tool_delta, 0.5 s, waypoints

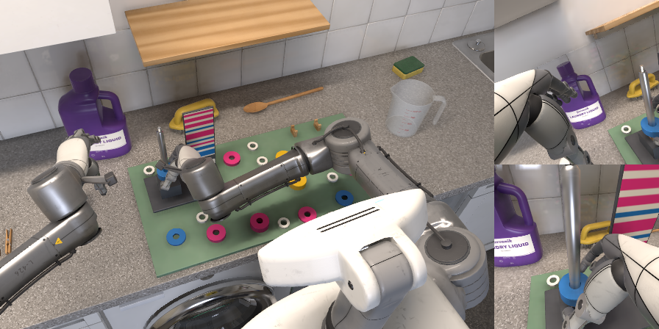R -186 957 762, -57 81 14, 18 -4 98, 40, tips 13 12 128, 16 89 129, 7 48 75, -11 44 67. L -311 809 660, 13 91 40, 34 34 -88, 104, tips 9 10 133, 25 -112 135, 6 -113 135, -11 -113 131. Camera 1054, 2 77 64, 100 -3 0

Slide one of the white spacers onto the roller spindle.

R498499493500500500497t501502499i500499500m500499506r500499504 L500500500m500500500
